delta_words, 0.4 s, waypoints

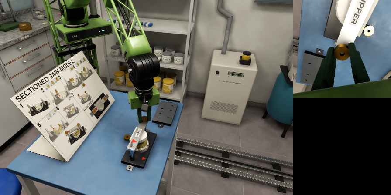R -13 566 644, 0 100 0, -96 0 -30, 26. Base. Camera 1513, 0 57 82, 100 1 0

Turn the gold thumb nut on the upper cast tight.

R right 1 up 1 away 1 cw 38 close 26 B500500500
